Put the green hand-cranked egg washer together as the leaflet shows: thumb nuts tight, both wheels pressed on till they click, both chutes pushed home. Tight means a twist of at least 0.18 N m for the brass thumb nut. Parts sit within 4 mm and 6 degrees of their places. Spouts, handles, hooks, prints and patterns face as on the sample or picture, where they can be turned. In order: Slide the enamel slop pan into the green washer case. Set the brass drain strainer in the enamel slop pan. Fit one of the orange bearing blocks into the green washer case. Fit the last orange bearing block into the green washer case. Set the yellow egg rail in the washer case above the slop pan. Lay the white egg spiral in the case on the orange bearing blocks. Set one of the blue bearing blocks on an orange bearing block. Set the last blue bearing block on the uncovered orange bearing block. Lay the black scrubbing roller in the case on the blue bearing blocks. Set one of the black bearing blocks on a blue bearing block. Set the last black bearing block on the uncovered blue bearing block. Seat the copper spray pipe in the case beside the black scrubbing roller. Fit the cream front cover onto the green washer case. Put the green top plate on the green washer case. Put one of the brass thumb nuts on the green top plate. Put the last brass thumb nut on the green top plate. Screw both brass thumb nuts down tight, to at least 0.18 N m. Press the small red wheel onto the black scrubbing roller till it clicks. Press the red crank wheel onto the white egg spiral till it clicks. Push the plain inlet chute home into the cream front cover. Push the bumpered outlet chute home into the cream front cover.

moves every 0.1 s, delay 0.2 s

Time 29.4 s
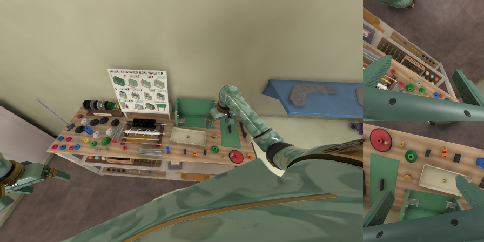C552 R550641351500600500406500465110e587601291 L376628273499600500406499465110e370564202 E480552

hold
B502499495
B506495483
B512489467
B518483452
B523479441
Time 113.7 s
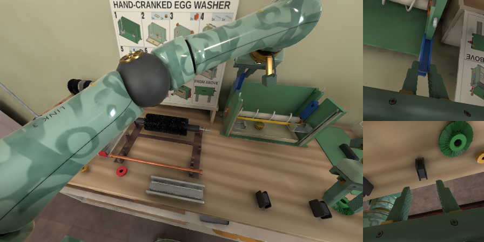C544 R601595268493596473597500476045e637543218 L555550361511576564402500518018e483527303 E511545

L499530500
L500531500
L500528500
L499523500
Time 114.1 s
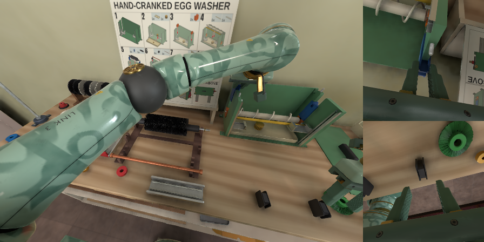C544 R601595269493596473597500476045e637543218 L555562361511576564402500518018e481533305 E511545

L499517500
L500512500
L500508500
hold
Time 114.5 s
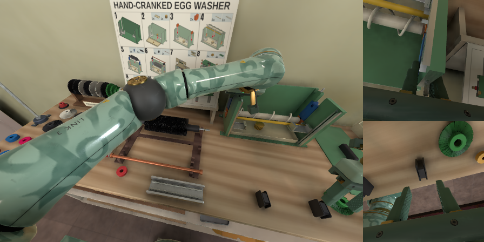C544 R601595269493596473597500476045e637543218 L555573361511576564402499518018e480539306 E511545

L499501500
hold
hold
hold
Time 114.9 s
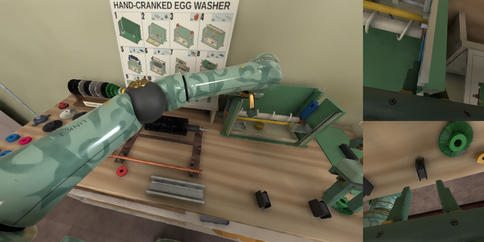C544 R601595269493596473597500476045e637543218 L555575361511576564402499518018e480540306 E511545

hold
L500500500500500500513
hold
L500499499
hold
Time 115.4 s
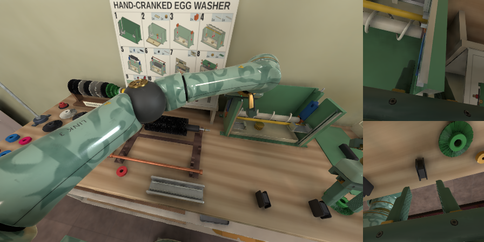C544 R601595269493596473597500476045e637543218 L555575361511576564402500518031e480540306 E511545

L500495499
L500490500
R496499502500501499540 L500481500
R490499505501503499540 L500473499
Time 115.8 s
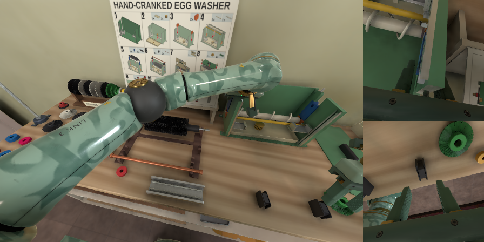C544 R601595269493596473597500476045e637543218 L555574361511576564402500518031e480540306 E511545

R482498510503506500540 L499467496499500500500
R475496514505509500525 L497465490
R467495519506512499500 L491468481498500501500e491480503
R459495524506514499500 L482476471496500501500
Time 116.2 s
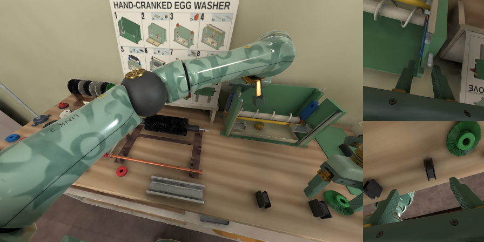C544 R596595272492597476595500470103e637544221 L555562360511577563402500518031e481535305 E511545

R454494527507516500500 L469488469495500501500
R452494528508517500500 L457498476494500501500
R451494529508517499500e486499544 L449505484494500501500
R451493529508517499500 L447509488494499502500
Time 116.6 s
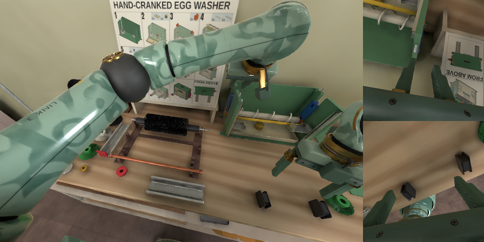C544 R579592282489599487587503450106e635546234 L546554349511580559402500518031e473529309 E511545

R451493529508517500500 L446511490494499502500
R452495529508517500500 L446511491493500502500
R452495530508518501500 L446512492493500501500
R451496530509518502500 L446512492494499501500
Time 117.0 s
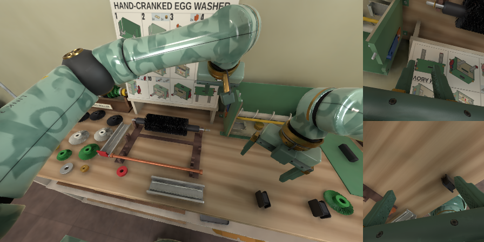C544 R558590295489599501572509431106e627545254 L524557344510584553402500518031e451529315 E511545

R451497529509517502500 L447512491494499502500e450506497
R451499529508517503500 L447511491494500502500e451509494
R451500530508517504500 L446511491494500502500e450509490
R451501530508517505500 L446511491494499501500e449509486
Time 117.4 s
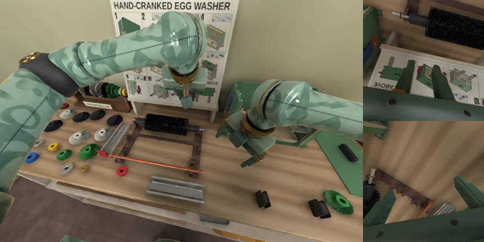C544 R537589307490598516552519416106e613543273 L502562341509588547402500518031e430530316 E511545

R451502529509516506500 L446511491494499501500e452511483
R452503529509516506500 L447512491494500502500
R452503530508517506500 L447511491494500502500
R452502530508517506500 L446511491494500501500
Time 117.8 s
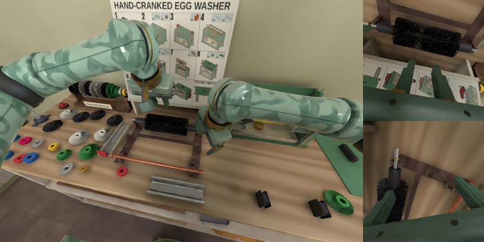C544 R516590320488595529528531409106e595544285 L479566338507591540402500518031e409535310 E511545

R453502528508516506500 L449510491494500501500
R456502527508515506500e454508509 L453509492495500502500
R462503524508513505500 L459508493496500501500
R469502520506511504500 L466507494497499501500
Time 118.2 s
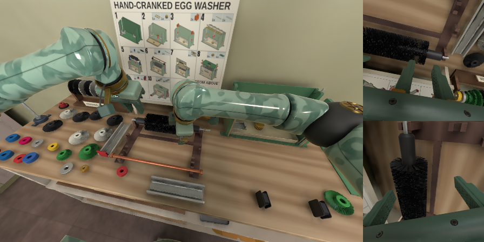C544 R496591332489590542503542409106e575544293 L458571334506594532402500519031e390539298 E511545

R477501515505508503500 L474505495497499501500
R485501511504506502500 L483503497
R493501507 L490501498
R497500503501501501500 L496500499
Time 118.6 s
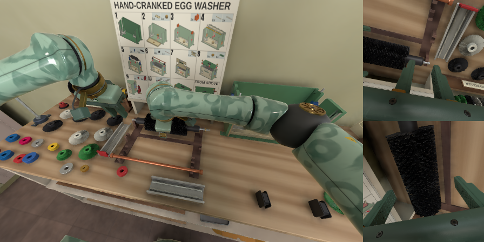C544 R483592339491586550487549414106e560547294 L444573332505596528402500518031e379540288 E511545

hold
hold
hold
R502505503
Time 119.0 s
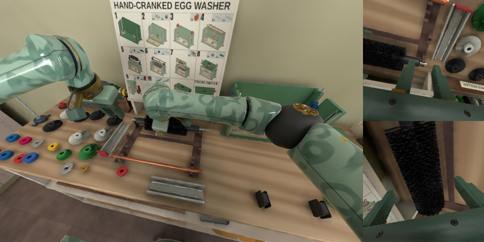C544 R482592341491585552485550415106e557547294 L442574332505596528402500518031e377540285 E511545

R503512506500501500500
R503517509
R503519511
R502517510
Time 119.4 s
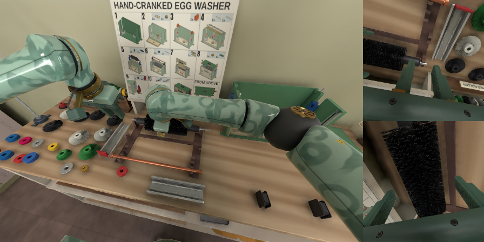C544 R482595343492585552484550415106e557549294 L442574332505596528402500518031e377540285 E511545

R502514507
R501510505
R501508504
hold
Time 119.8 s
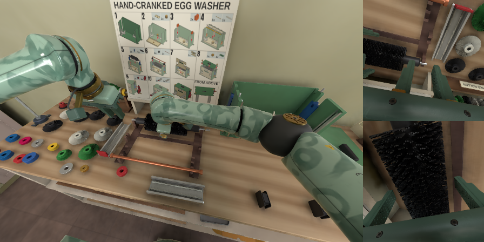C544 R483602347492585551484550415106e556553293 L442574332505596528402500518031e377540285 E511545

R500501500
hold
hold
R500499500500500500460
R500499500500500500460
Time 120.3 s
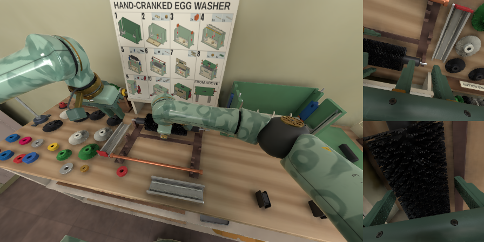C544 R483604348492585552485550415106e556555293 L442574332505596528402500518031e377540286 E511545

R500499499500500500460
R500499499500500500490
R500495499500500500490
R500489500500500500490
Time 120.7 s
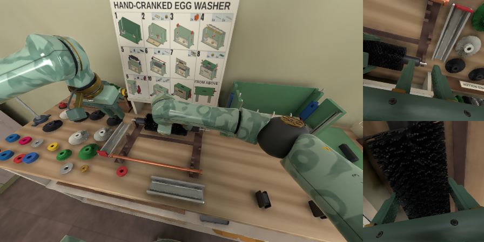C544 R483604348492585552485550415080e556555293 L442574332505596528402500518031e377540285 E511545

R503480499
R507472496
R516468492
R527469488
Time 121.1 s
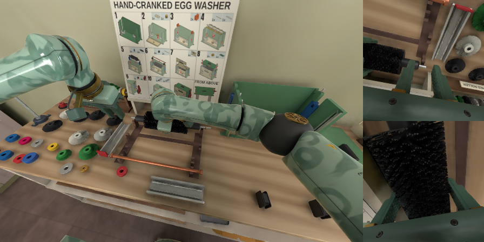C544 R484599347492585551485550415080e556553293 L442574332505596528402500518031e377540285 E511545

R537471484
R542471482
R544470482
R544470481
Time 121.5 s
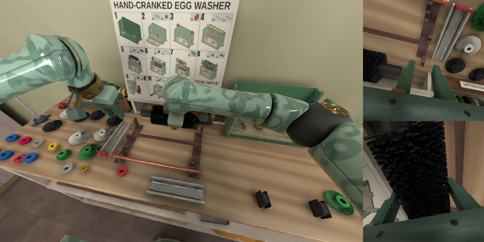C544 R496587342491585552485550415080e568546293 L442574332505596528402500518031e377540285 E511545

R544470481
R544470481
R544470481
R544470481
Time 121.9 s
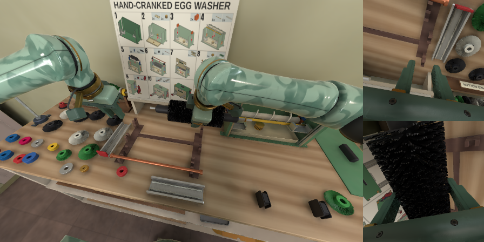C544 R515575334491585551485550415080e587538289 L442574332505596528402500518031e377540285 E511545

R544470481
R544470481
R545470482
R546470483
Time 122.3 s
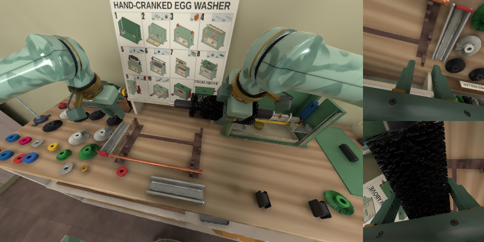C544 R533563327491585551485550415080e604531279 L442574332505596528402500518031e377540285 E511545

R548473489
R550478498
R550484509
R548491520
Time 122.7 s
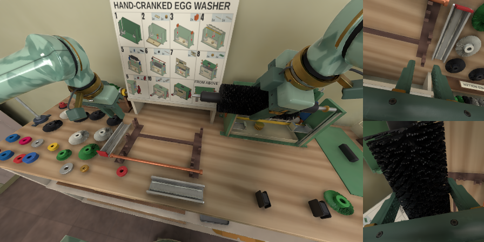C544 R553552321491586551485550414080e619527265 L442574332505596528402500518031e377540285 E511545

R545498529
R541503535
R537506539
R536508540
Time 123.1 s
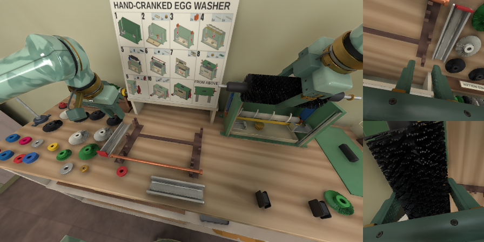C544 R573550331491586551485549414080e625531257 L442574332505596528402500518031e377540285 E511545

R534508539
R532507537
R527509531
R520513523
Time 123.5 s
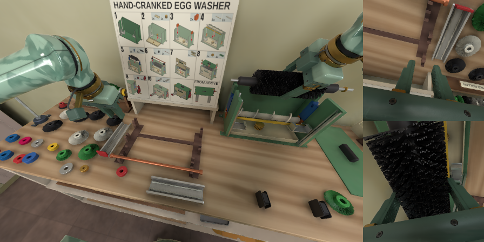C544 R588554348491586550485549414080e623536260 L442574332505596528402499518031e377540285 E511545

R512513514
R505511506
R501507501
hold
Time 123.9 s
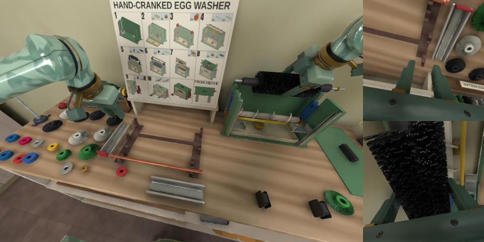C544 R595560357492586551484549414080e620539265 L442574332505596528402499518031e377540285 E511545

hold
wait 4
R499497498
hold
hold
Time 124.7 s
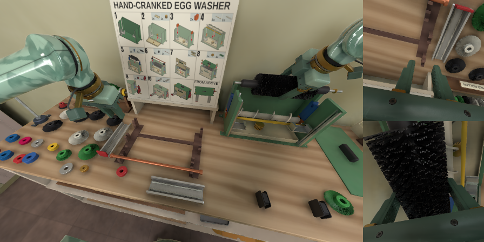C544 R595562357492586551484549415080e620541265 L442574332505596528402500518031e377540285 E511545

hold
R501503499
R502509499
R502516499
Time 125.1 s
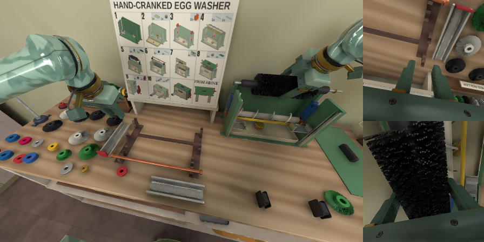C544 R595562357492586551484550415080e620541264 L442574332505596528402500518031e377540285 E511545

R501520499
R500521498
R499520498
R499517499
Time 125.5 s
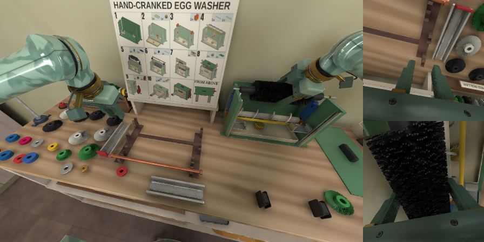C544 R596570357492586551484549415080e621544263 L442574332505596528402500518031e377540285 E511545

R500513499
R500510499
R500507498
R499503498
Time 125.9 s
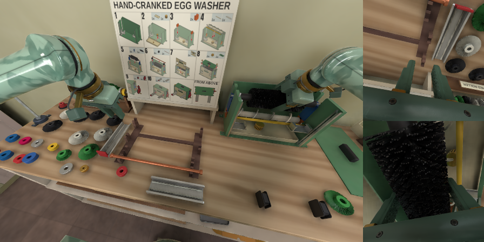C544 R596578357492586551484550415080e621548262 L442574332505596528402500518031e377540285 E511545

hold
R500498499
hold
R500499499501500500510
R499498499501500500509
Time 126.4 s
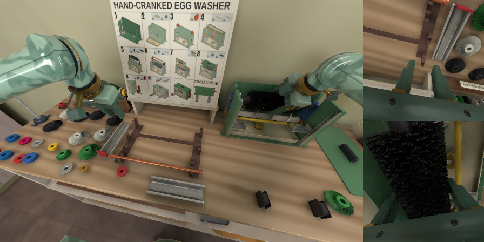C544 R596580357492586551484549414080e622550262 L442574332505596528402500518031e377540285 E511545

hold
R500500500
R500500499
R500494496
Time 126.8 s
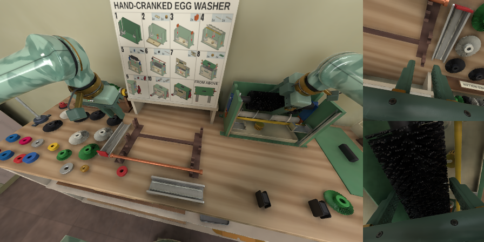C544 R596579357492585552484550415089e622550262 L442574332505596528402500518031e377540286 E511545

R500487492
R500479487
R500475481499498500500
R501479474497494497500
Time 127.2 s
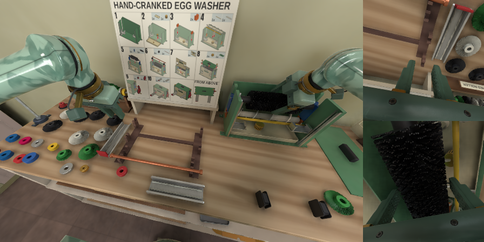C544 R596576355492585552484550415089e623549261 L442574332505596528402500518031e377540285 E511545

R501486468494490495500
R501494465492487494500
R502500464492485494460
R502505465492483494460
